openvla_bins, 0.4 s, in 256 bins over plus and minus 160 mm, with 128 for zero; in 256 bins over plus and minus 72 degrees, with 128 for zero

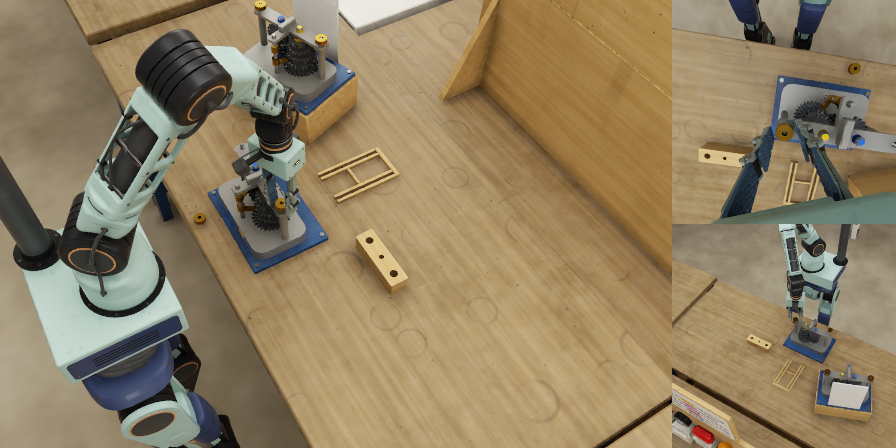R -114 -48 1416, -1 59 81, -81 -48 34, 37. Base. Camera 1301, 0 -58 -81

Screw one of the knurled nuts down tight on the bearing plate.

128 128 128 128 128 127 1 128 128 128
